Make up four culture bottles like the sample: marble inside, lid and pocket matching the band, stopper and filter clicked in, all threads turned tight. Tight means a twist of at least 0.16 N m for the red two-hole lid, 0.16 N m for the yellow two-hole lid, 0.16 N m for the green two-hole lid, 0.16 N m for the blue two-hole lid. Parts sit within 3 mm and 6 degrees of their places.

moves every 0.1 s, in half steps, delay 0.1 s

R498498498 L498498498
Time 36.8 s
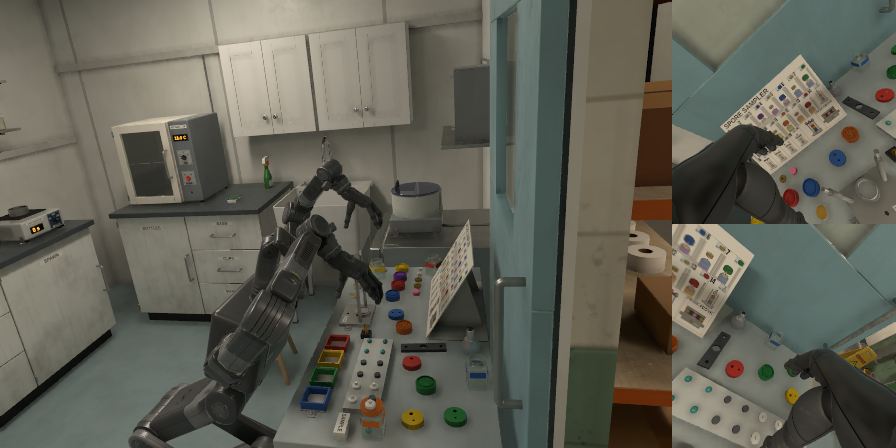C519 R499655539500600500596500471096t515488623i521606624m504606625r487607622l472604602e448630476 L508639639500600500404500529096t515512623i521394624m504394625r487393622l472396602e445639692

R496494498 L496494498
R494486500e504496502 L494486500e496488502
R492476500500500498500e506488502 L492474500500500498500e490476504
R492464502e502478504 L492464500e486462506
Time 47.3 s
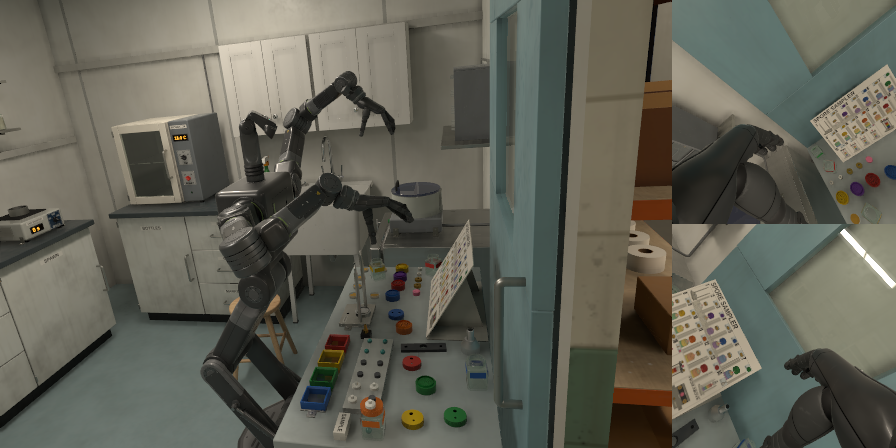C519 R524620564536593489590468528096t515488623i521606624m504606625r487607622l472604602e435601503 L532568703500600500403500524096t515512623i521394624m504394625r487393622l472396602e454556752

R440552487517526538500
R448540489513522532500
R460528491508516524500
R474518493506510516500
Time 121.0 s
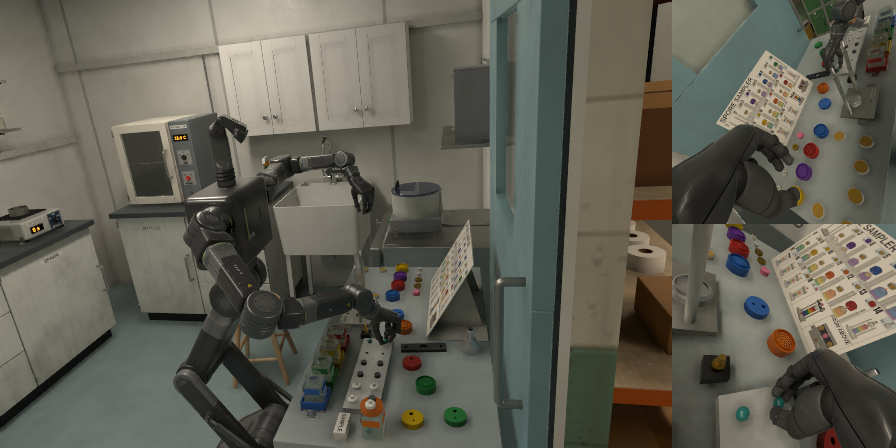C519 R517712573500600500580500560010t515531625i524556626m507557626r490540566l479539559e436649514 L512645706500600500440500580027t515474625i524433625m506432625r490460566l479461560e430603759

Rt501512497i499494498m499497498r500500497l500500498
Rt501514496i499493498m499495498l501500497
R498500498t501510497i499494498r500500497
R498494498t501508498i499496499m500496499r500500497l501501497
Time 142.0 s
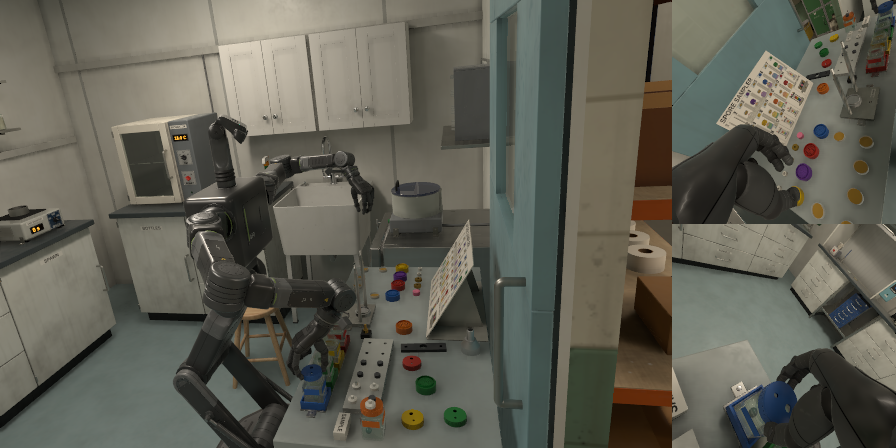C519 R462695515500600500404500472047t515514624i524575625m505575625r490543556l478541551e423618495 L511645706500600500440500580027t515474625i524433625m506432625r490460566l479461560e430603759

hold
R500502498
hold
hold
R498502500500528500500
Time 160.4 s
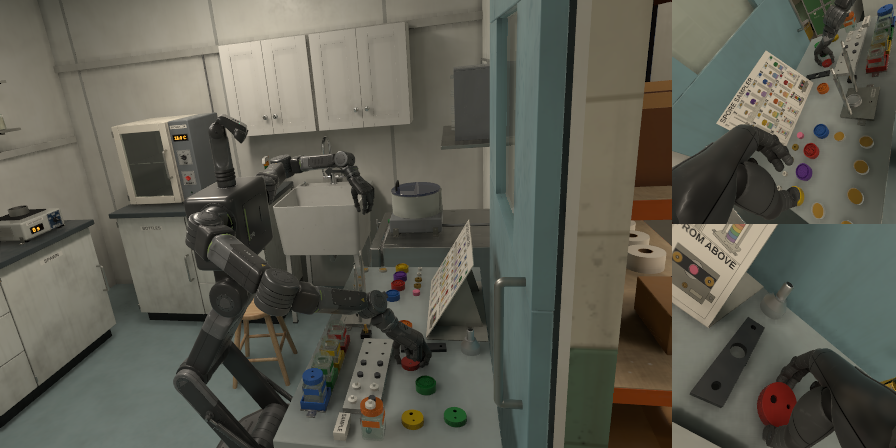C519 R534716546500600501597500477051t515510624i524576626m506576626r490540566l479539560e447635515 L512645706500600500440500580027t515474625i524433625m506432625r490460566l479461560e430603759

R500466498i499494499m500494498r500500497
R494442502500494500500t501511499m500494499r500500497l501501498e494464480
R484412508500480500500t500510499l501501498e487444466
R466402517500458500500r500500497l501501498e473432453
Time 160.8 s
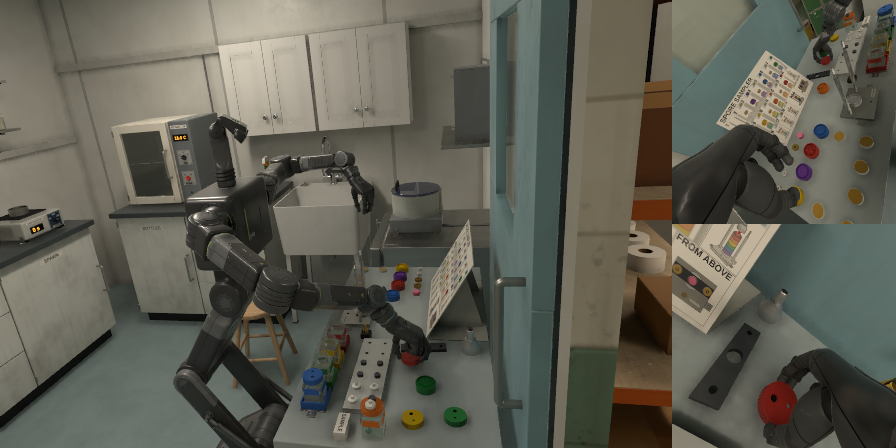C519 R533710547500600501598500478049t515512624i523576625m506576625r490540563l479540557e447631513 L512645706500600500440500580027t515474625i524433625m506432625r490460566l479461560e430603759

R443416529500432500500r500500497l500500498
R429446539500416500500l500500498
R427470543502410500500m500495499r500501497l500500498
R429486541502412500500l500501498e478458480
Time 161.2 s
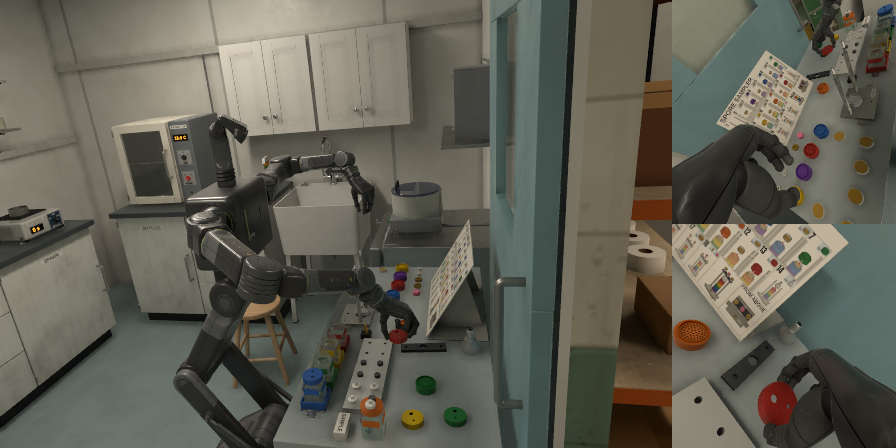C519 R524694552500600500598500518049t515512624i523575625m506576625r490540559l479540554e440619504 L511645706500600500440500580027t515474625i524433625m506432625r490460566l479461560e430603759

R435492539502416500500e486474488
R437492537500420500500
R433492541502416500500i500495500r500501499l500501499
R429492541502410500500
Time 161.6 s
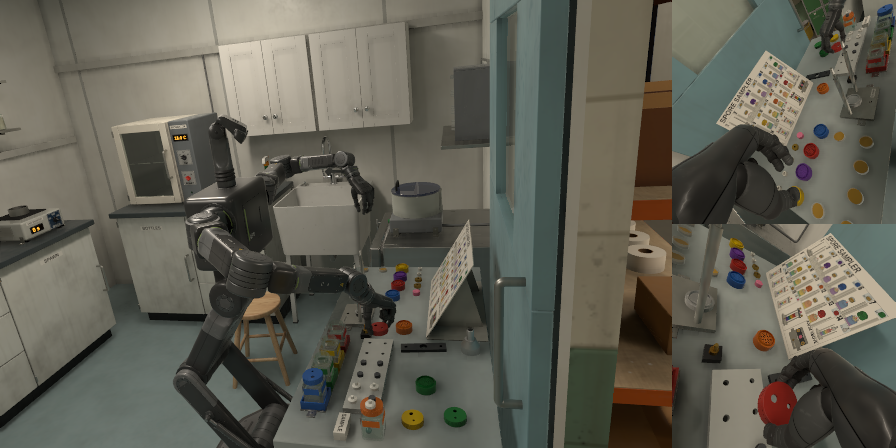C519 R511692560500600500572500569049t515512624i523575625m506576625r490541557l478541552e436614501 L511645706500600500440500580027t515474625i524433625m506432625r490460566l479461560e430603759

R425492542502406500500
R425492544502404500500r499501499e516518512
R427492545500406502500e526510519
R427492543500406502500e534510525
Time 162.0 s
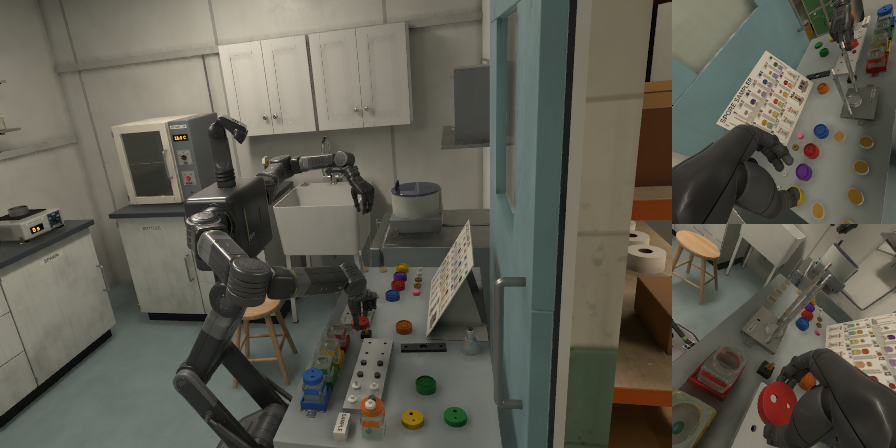C519 R496690568501600500518500598049t515512624i524575626m506576625r490542556l478542551e435619501 L511645706500600500440500580027t515474625i524433625m506432625r490460566l479461560e430603759

R429492543500408502500e535508527
R433496539500416500500e537506529
R447504529500436500500e533504527
R464514519500456502500
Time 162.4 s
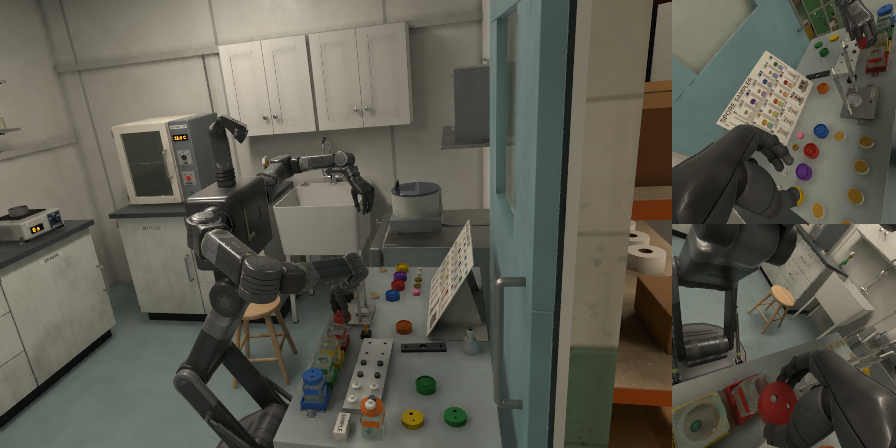C519 R483689577501600500458500591049t515512624i524575626m506576625r490542556l478542551e442620506 L512645706500600500440500580027t515474625i524433625m506432625r490460566l479461560e430603759

R482512508500478502500
hold
hold
hold
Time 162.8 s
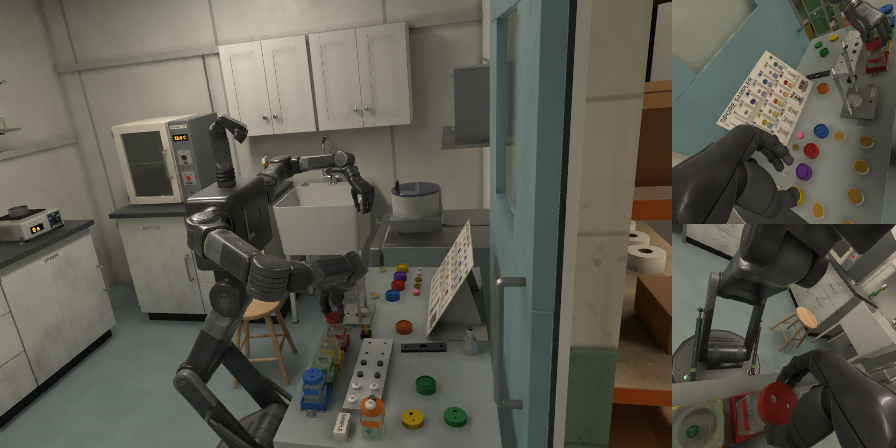C519 R478691580500600500440500580049t515512624i524575626m506576625r490542556l478542551e445621509 L511645706500600500440500580027t515474625i524433625m506432625r490460566l479461560e430603759

hold
R500504500t502518498i499491498m500491498r500500501l501499501
R500512502t503528495i498486497m499486496
R500516500t503533493i498484496m499484495l500499500
R500516500t503534492i498483496m499484495r500501499
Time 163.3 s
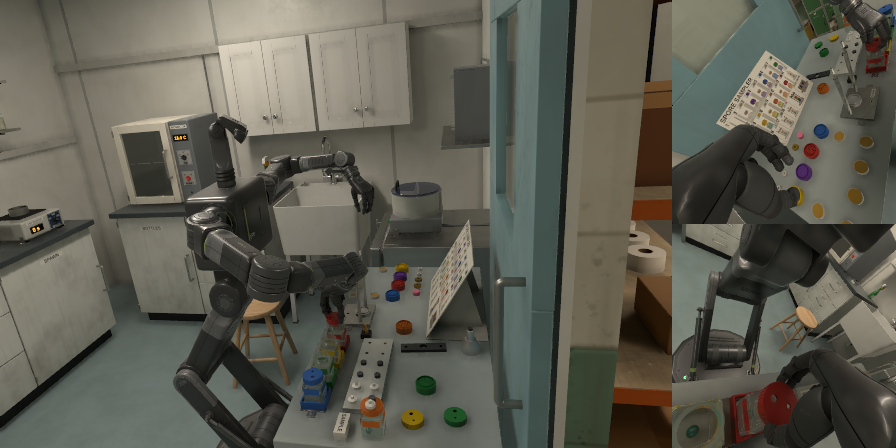C519 R478692580500600500440500580048t515512624i524575625m506575625r490542557l478542552e445622509 L511645706500600500440500580027t515474625i524433625m506432625r490460566l479461560e430603759

R500514498l500500499
R498514498m500484495
R498510498
hold
